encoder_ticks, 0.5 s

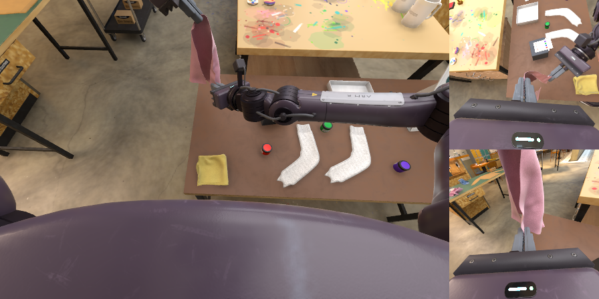R joints 80 35 -107 107 -1 -36 95, 580 57 207, 72 56 -42, 58 -81 -9, 2. L joints 121 34 -115 74 -48 42 -128, 649 101 385, 21 -58 -79, -96 3 -28, 2. Torso joints 747. Base. Camera 121 4 657, 45 2 -89, 5 -100 0
2958,2451,836,3268,2037,1644,3131,2,3419,2433,735,2891,1502,2521,589,2,747,0,0,2048

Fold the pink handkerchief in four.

3048,2509,850,3333,1837,1684,3140,0,3416,2517,750,3008,1523,2464,666,0,747,0,0,2048
